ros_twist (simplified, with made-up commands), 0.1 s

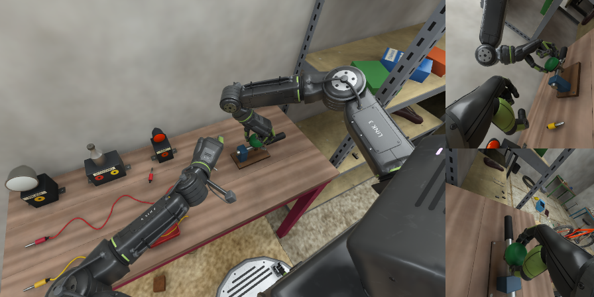R 496 -183 102, 0 -1 -100, -55 -84 1, 48, tips 14 14 124, 24 77 125, 6 76 125, -10 43 56, -22 42 51. L 501 4 141, 56 -26 -79, -42 73 -54, 16, tips 17 -26 106, 17 -68 108, 6 -44 74, -10 -40 66, -22 -39 59. Base. Camera 108 217 737, 51 -33 -79, -51 -86 2

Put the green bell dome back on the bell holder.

right_twist: {linear: {x: 0.000, y: 0.000, z: 0.000}, angular: {x: 0.04, y: -0.01, z: 0.09}}
right_gripper: {position: 0.047}
right_thumb: {thumb_x: -0.010, thumb_y: -0.050, thumb_z: 0.000}
right_index: {index_x: -0.001, index_y: 0.031, index_z: 0.000}
right_middle: {middle_x: 0.000, middle_y: 0.032, middle_z: 0.000}
right_ring: {ring_x: 0.000, ring_y: 0.000, ring_z: 0.000}
right_little: {little_x: 0.000, little_y: 0.000, little_z: 0.000}
left_twist: {linear: {x: 0.000, y: 0.000, z: 0.000}, angular: {x: 0.00, y: 0.00, z: 0.00}}
left_gripper: {position: 0.016}
left_thumb: {thumb_x: 0.000, thumb_y: 0.000, thumb_z: 0.000}
left_index: {index_x: 0.000, index_y: 0.000, index_z: 0.000}
left_middle: {middle_x: 0.000, middle_y: 0.000, middle_z: 0.000}
left_ring: {ring_x: 0.000, ring_y: 0.000, ring_z: 0.000}
left_little: {little_x: 0.000, little_y: 0.000, little_z: 0.000}
cmd_vel: {linear: {x: 0.000, y: 0.000}, angular: {z: 0.00}}
